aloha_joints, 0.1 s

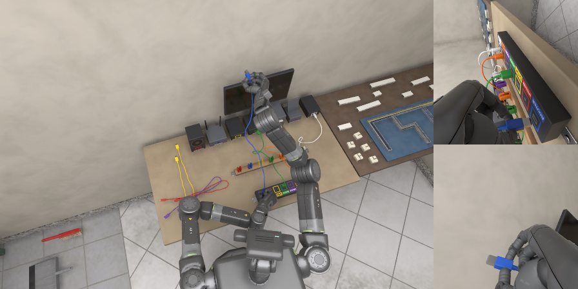R joints 103 14 -42 70 17 -75 126, 702 -116 604, 83 55 -8, 54 -84 -7, 2, tips 18 37 106, 18 63 107, 6 45 62, -10 43 56, -22 41 51. L joints 76 1 -101 114 3 -79 21, 401 -162 77, 83 9 -55, -12 99 -3, 2, tips 15 -34 124, 18 -58 126, 7 -45 63, -10 -43 56, -22 -41 51. Torso joints 246. Base. Camera -35 114 1461, 48 -6 -88, -19 -98 -4
[1.329, 0.018, -1.761, 1.983, 0.061, -1.382, 0.360, 0.02, 0.015, -0.034, 0.124, 0.018, -0.058, 0.126, 0.007, -0.045, 0.063, -0.010, -0.043, 0.056, -0.022, -0.041, 0.051, 1.805, 0.236, -0.739, 1.224, 0.301, -1.317, 2.201, 0.02, 0.018, 0.037, 0.106, 0.018, 0.063, 0.107, 0.006, 0.045, 0.062, -0.010, 0.043, 0.056, -0.022, 0.041, 0.051, 0.246, 0.000, 0.000, 0.000]

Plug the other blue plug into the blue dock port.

[1.318, 0.020, -1.774, 1.971, 0.045, -1.369, 0.368, 0.00, 0.020, -0.056, 0.116, 0.021, -0.035, 0.116, 0.007, -0.045, 0.063, -0.011, -0.042, 0.056, -0.021, -0.041, 0.051, 1.789, 0.242, -0.740, 1.241, 0.295, -1.318, 2.207, 0.00, 0.019, 0.047, 0.100, 0.020, 0.052, 0.102, 0.006, 0.045, 0.062, -0.010, 0.043, 0.056, -0.021, 0.041, 0.052, 0.249, 0.000, 0.000, 0.000]
